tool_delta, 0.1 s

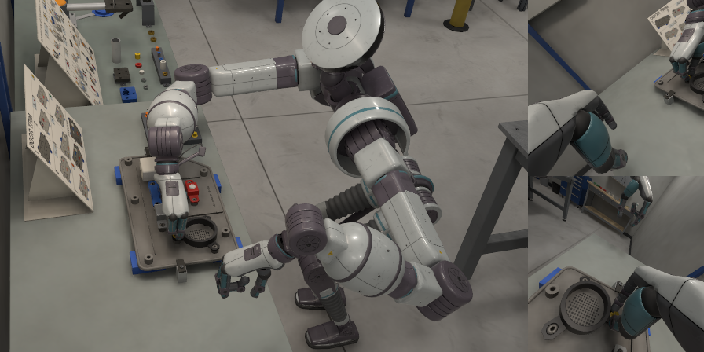R -112 1273 1267, 1 100 0, 18 0 -98, 0, tips 21 43 153, 26 70 155, 8 55 79. L 61 1154 970, -1 100 1, 99 1 12, 29, tips 22 -24 153, 22 -93 155, 9 -54 92. Base. Camera 1348, 6 64 77, 100 -10 0

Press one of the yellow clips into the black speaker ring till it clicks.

R500499497500500500500t503520493i502479491m500500500 L500500500t500500500i500500499m500500500 B500500500
